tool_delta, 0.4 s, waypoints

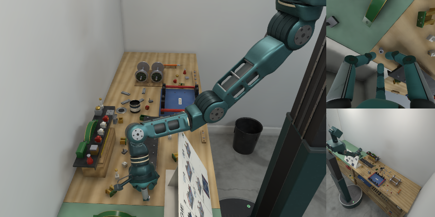R -56 782 589, 7 99 13, -14 -12 98, 27, tips 0 -21 153, 19 11 152, -19 11 152. Base. Camera 854, 1 58 82, 100 -1 0

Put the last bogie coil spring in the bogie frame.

R499504556508492519501i500500500m499500500 B500500500
